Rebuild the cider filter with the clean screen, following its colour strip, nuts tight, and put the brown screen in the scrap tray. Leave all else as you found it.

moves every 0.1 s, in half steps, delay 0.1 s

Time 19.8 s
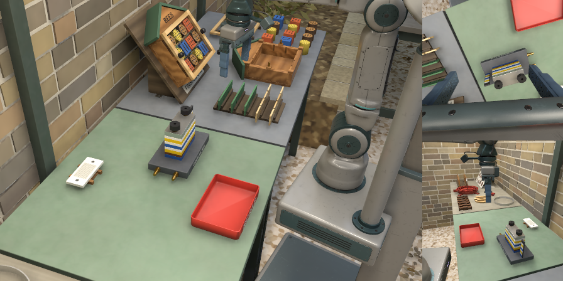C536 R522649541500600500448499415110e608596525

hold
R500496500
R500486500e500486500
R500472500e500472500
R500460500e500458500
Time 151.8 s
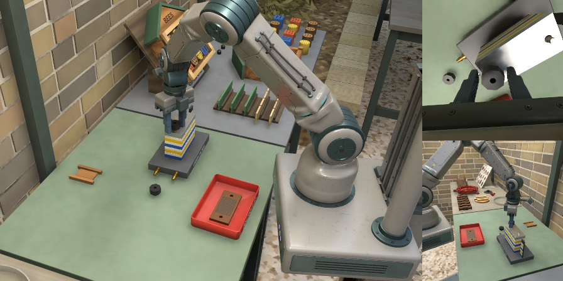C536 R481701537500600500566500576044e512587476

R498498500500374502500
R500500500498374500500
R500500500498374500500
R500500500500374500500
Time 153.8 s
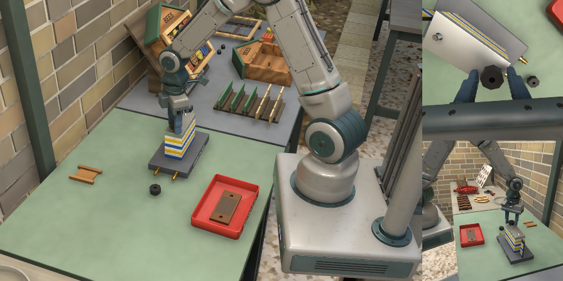C536 R481700537500600500559500419044e537579512

R502500500498372500500
R500498502500374500500
R500500500500374502500
R500500500500374502500
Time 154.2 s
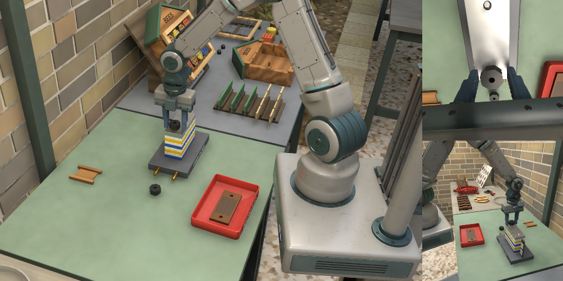C536 R481700537500600500598500482044e541580517

R500500500500374500500e526516545
R500498500500374500500
R500500500500374500500
R502500500500374500500
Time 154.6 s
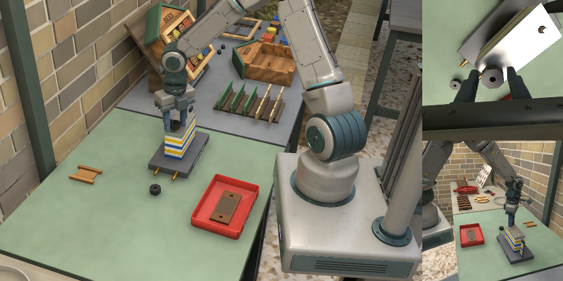C536 R481700537500600500576500564044e546583526

R500500500500382500500e526528545
R500500500500422500500
R500500502500468500500
R500500500500494500500
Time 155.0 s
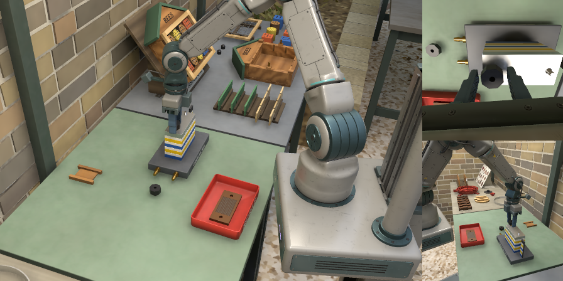C536 R481700537500600500520500598044e550588534

hold
R500500500
R500500500500504500460
R500500498500510500460
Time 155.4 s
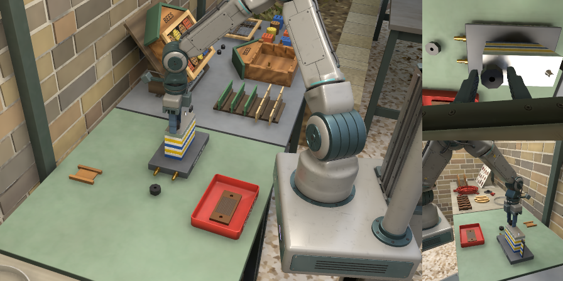C536 R481700537500600500519500598041e551588534

R500500500500536500469
R500500500500580500500
R500502500500612500500
R500502500500626500500
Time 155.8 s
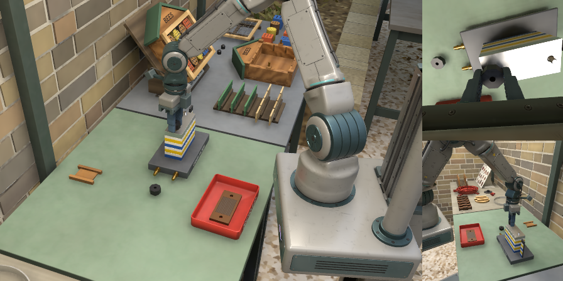C536 R481700537500600500562500579031e548585529

R500502500500626500500
R500502500500626500500
R500502500500626500500
R500502500500628500500
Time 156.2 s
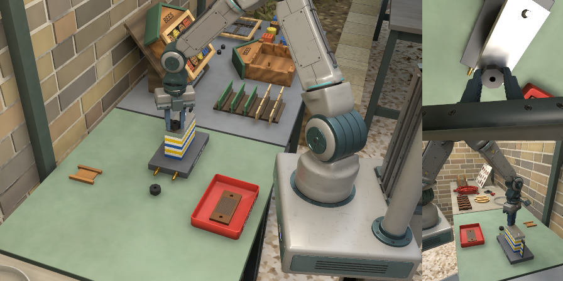C536 R481700537500600500599500514031e544582523

R500502500500628500500
R502502500500626500500
R502502500500626500500
R502502500500626500500
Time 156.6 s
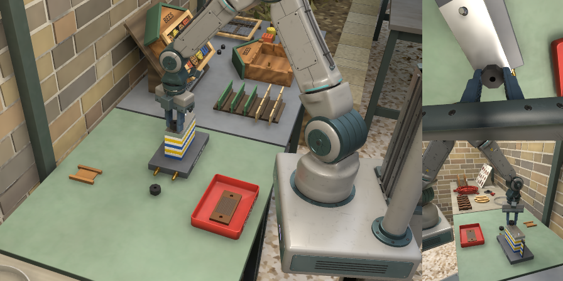C536 R481700537500600500574500433031e539579515

R502502500500626500500e482496473
R502502500500626500500
R502504500500626500500
R502504500500628500500
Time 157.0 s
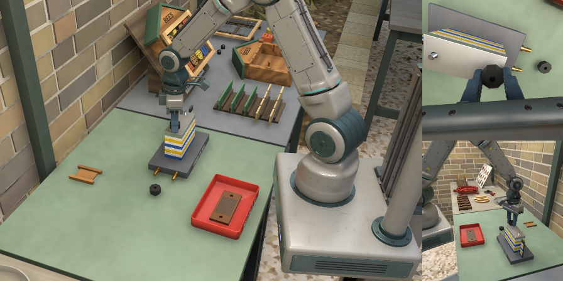C536 R481700537500600500485500401031e534578507

R502504500500628500500
R502504500500626500500
R502504498500626500500
R502504498500626500500
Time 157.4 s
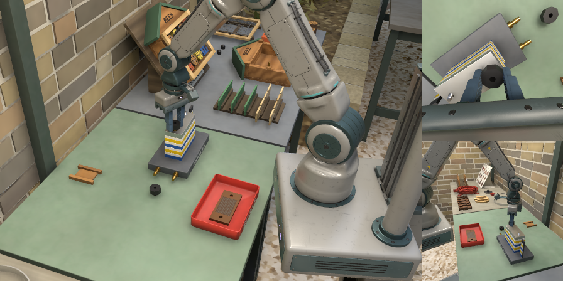C536 R481700538500600500414500449031e530578500

R502504498500626498500
R502504498500626498500
R502504498500626498500
R502504498500626498500
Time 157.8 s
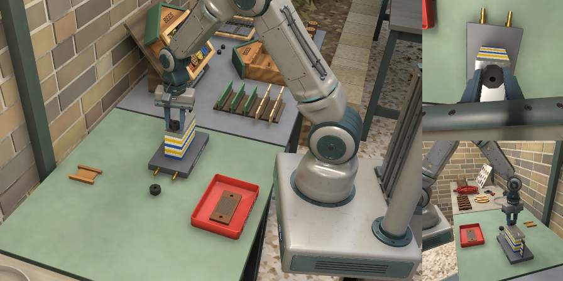C536 R481700538500600500403500523031e526579495

R500504498500626498500
R500506498500628498500
R500506498500628498500
R500506498500626498500
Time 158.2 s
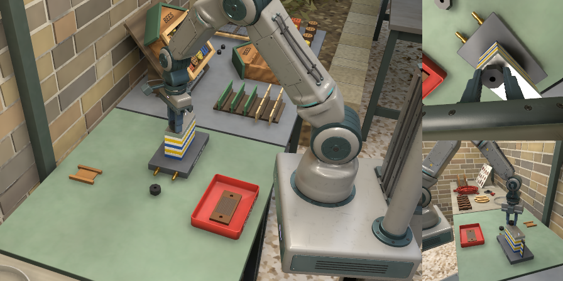C536 R481700537500600501466499594031e520581486

R500506500500626498500e473518469
R500506500500626498500
R500506500500626498500
R500506500500626498500
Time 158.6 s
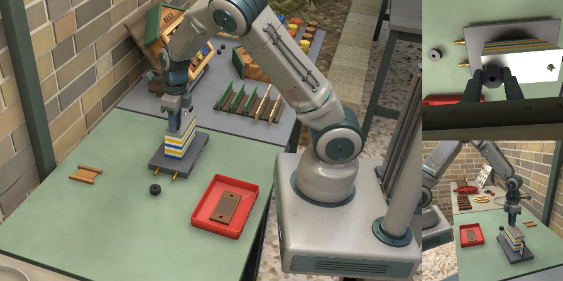C536 R481700537500600501540500592031e516583481

R498506500498602498500e468530466
R498506500498554498500
hold
hold
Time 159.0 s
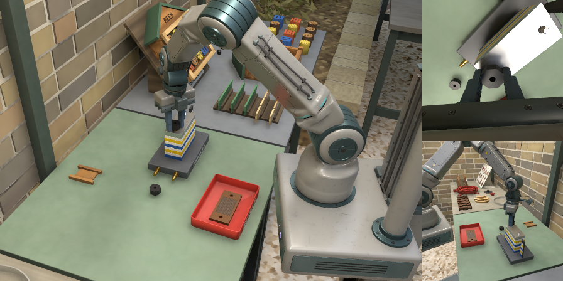C536 R481700537500600501583500556031e511588474

R500506502498494500513
R500506502498480500500
R500506502498440498500
R500502500500400500500
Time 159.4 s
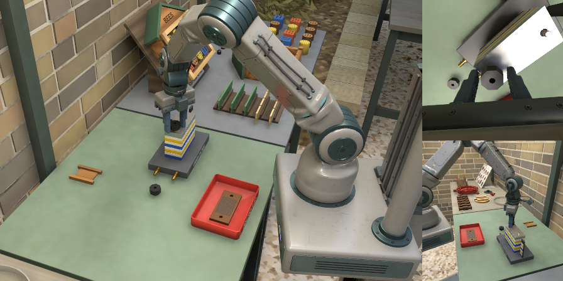C536 R481701538500600500573500569044e512587476

R500498498500378500500
R500498498500374500500
R500500500498374500500
R500500500498374500500
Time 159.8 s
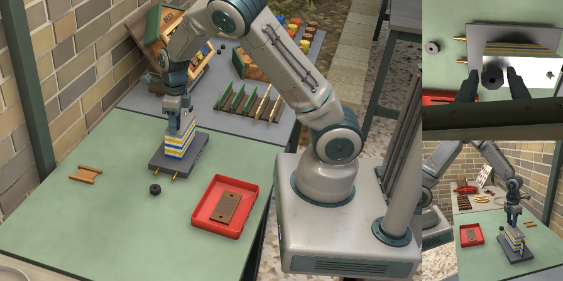C536 R480701537500600500496500600044e517583483

R502500500498374500500
R500498498500372502500
R500500500500372502500
R500498500500374500500
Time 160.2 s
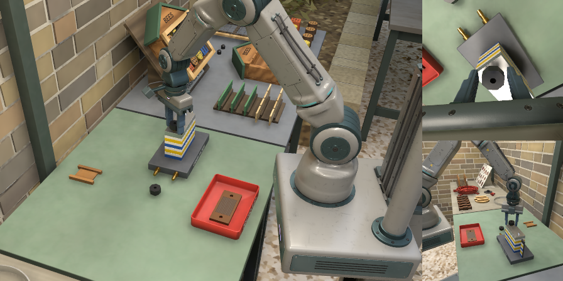C536 R481701537500600500427500569044e521581488

R500500500500374500500
R500500500498374500500
R500500500498374500500
R500498500500374500500
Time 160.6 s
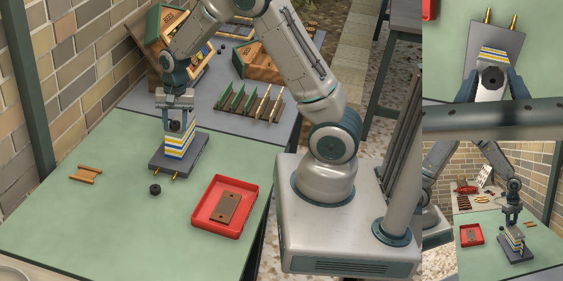C536 R481701537500600500401500488044e526579495

R500500500500374500500
R502500500500374500500
R502500500500374500500
R500500500500374500500
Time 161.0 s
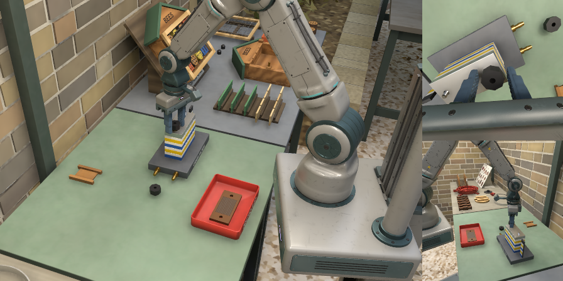C536 R481701537500600500445500416044e530578502

R500500500500374500500
R500500500500374500500
R500500500500374500500
R502500500500372500500
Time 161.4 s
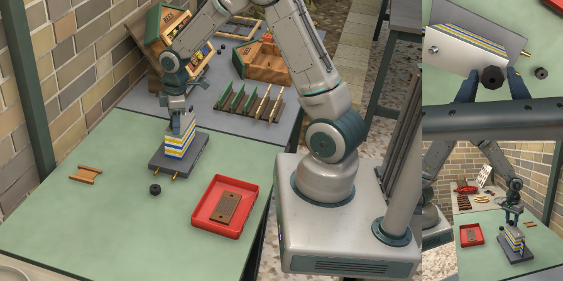C536 R481701537500600500540500408044e536579510

R500500500500372500500
R500500500500374500500e528508543
R500498500500374500500
R500500500500374500500
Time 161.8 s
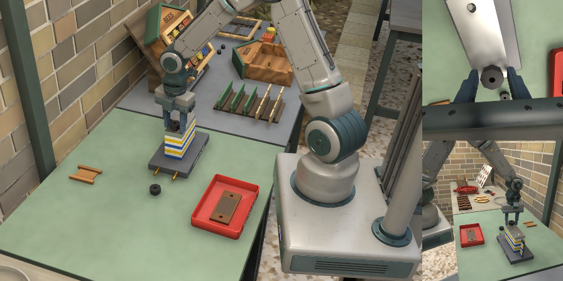C536 R481701537500600500596500472044e541580518

R500500500500374500500
R500500500500374500500
R502500500500374500500
R500500500500374500500
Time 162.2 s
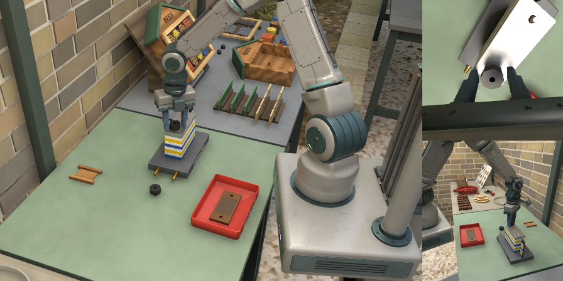C536 R481701537500600500583500556044e546583526

R500500500500374500500
R500498500500382500500e529528547
R500500500500422500500
R500500500
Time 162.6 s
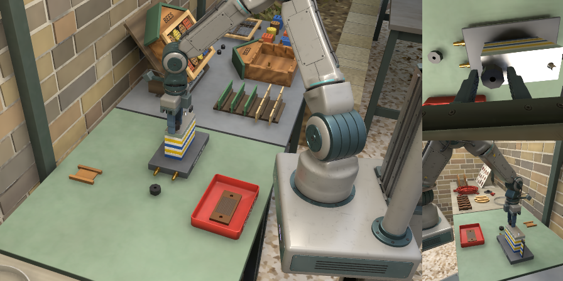C536 R481701537500600500521500598044e550588534

hold
hold
hold
R500500500500506500460
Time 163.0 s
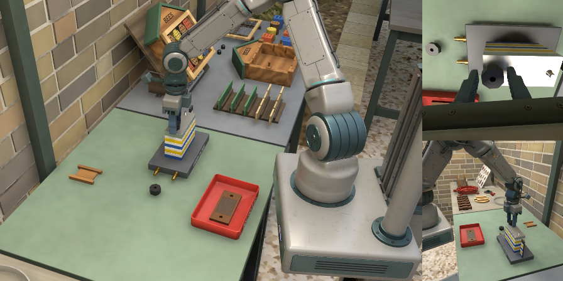C536 R481701537500600500519500598044e551588534

R500500500500518500460
R500500500500558500469
R500500500500598500500
R500500500500622500500
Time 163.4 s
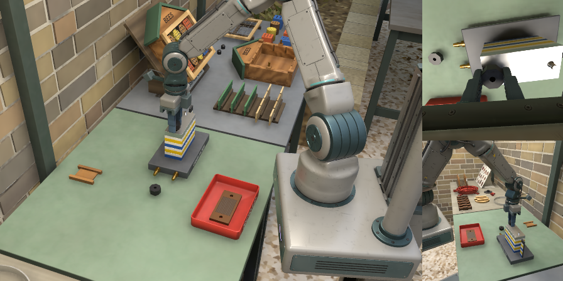C536 R481701537500600500553500585031e548586530

R500502500498628500500
R500502500498628500500
R500502500500628500500
R500502500500628500500
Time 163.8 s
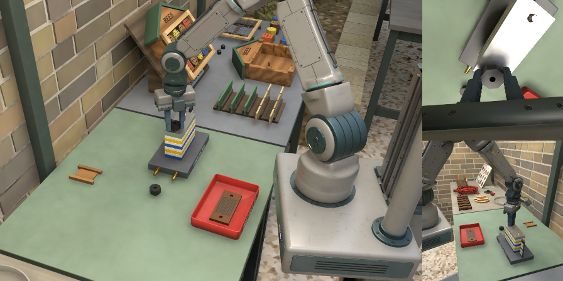C536 R481701537500600500597500524031e545583524

R500502500500628500500
R502502500500626500500
R502502500500626500500
R502502500500628500500
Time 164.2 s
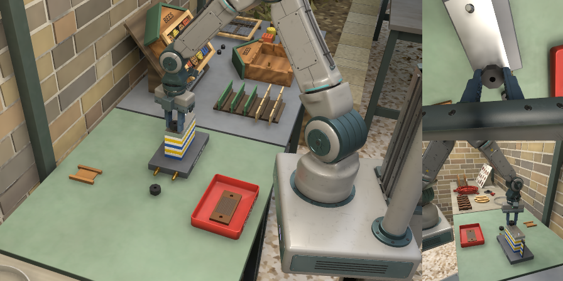C536 R481701537500600500580500440031e540580516

R502502500500628500500
R502502500500628500500
R502502500500628500500
R502502500500628500500
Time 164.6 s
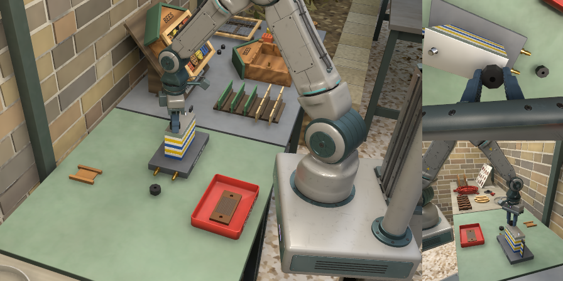C536 R481701537500600500504500400031e535579509

R502504500500626500500e482498473
R502504500500626500500
R502504500500628500500
R502504498500628500500
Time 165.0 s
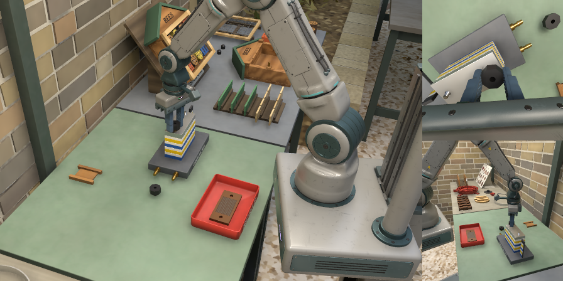C536 R481701537500600500426500433031e531578503

R502504498500628500500
R502504498500628500500
R502504498500628498500
R502504498500626498500
